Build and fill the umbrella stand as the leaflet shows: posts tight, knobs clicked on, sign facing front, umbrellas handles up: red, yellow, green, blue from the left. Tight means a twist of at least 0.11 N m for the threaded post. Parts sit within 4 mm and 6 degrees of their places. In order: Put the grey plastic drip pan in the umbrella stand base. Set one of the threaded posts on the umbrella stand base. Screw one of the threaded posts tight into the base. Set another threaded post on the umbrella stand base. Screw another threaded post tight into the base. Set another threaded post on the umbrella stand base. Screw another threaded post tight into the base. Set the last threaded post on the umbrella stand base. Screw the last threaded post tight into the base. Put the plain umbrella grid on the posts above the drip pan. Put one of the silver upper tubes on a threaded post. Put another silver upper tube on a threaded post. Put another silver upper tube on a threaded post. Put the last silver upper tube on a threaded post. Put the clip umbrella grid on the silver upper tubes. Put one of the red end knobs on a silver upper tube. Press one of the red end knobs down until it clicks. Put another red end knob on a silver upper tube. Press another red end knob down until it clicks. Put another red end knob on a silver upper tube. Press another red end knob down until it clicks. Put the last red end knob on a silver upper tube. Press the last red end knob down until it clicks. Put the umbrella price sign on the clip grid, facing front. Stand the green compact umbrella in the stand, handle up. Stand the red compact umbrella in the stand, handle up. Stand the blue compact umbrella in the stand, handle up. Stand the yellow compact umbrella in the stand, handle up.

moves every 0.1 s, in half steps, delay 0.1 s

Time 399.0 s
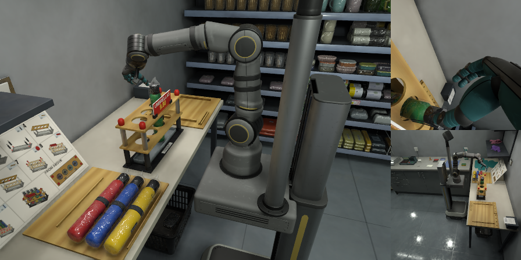C530 R439584482530580552412502547058t513505605i517575605m503575605e528539435

R441518350470500496500
R444546359464498497500
R449580381457498497500
R457612406452498495500e442516524
R461636428448498494500
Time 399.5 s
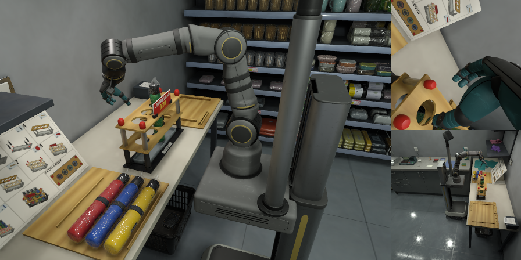C530 R428592452531589532411515544059t513504605i517575605m503575605e516541438

R465648443445498496500
R470654451447498496500
R473654455451500497500
R478648465459500497500
R484640475469500500500
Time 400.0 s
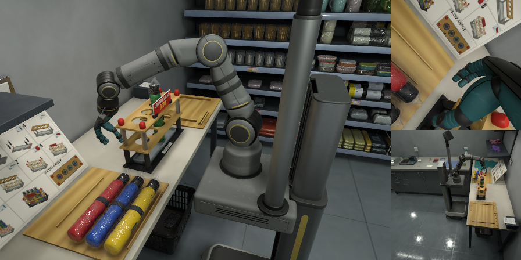C530 R421622439535594500412533534059t513504605i517575605m503575605e504545444

R491626485479500501500
R496608493487500501500
R499578498
R499546502
hold
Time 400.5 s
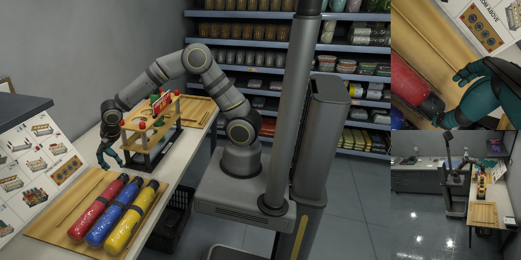C530 R419645436536593488412538530059t513504605i517575605m503575605e494552448

hold
hold
hold
R508516502
R516532502
R520544501
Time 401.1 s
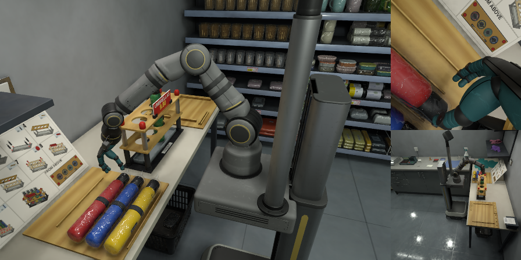C530 R420647436535593488412537530059t513504605i517575605m503575605e493553448

R523546500
R519544497
R518542496
R511528497
R506516500
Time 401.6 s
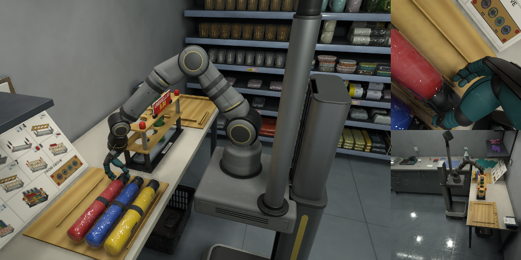C530 R424656435535593488412537530059t513504605i517575605m503575605e491554448

Rt500499500
Rt500502500i500498500m500497500
Rt500508500i500492500m500492500
Rt500512500i500489500m500488500
R502500501t500499500i500489500m500489500
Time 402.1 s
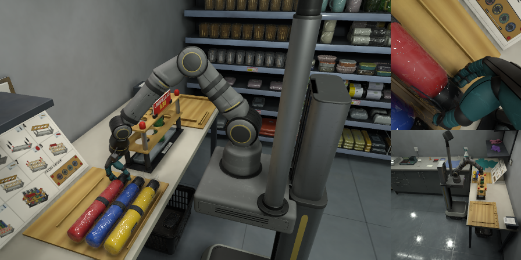C530 R424658435535593488412537530054t513506605i517573605m503572605e491554448

Rt500503500i501500500m501500500
Rt500512499i500498499m500500499
Rt501521498i500495499m500499499
Ri500492499m500496499
Rt501518498i500489499m500492499
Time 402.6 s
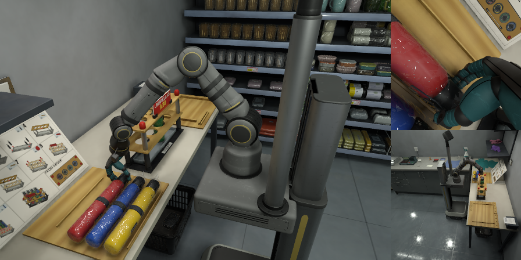C530 R425658435535593488412537530050t513508604i518570605m503571605e491554448

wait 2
R500482500502502509500t501518498
R502460501506502518500
R504426499509500527500
R504400499512500532500
R504378499512500534500
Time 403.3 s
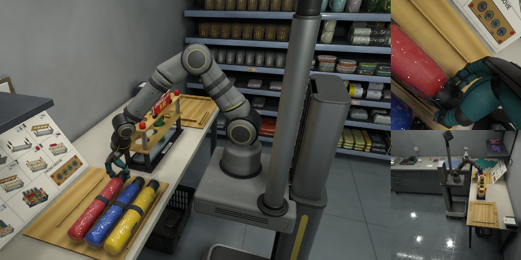C530 R424653435528596490410530531049t513508604i518570605m503570605e496550445

R504366499512500534500
R505362497510500534500
R505362497510500532500
R503370497508500525500
R502380499507500520500
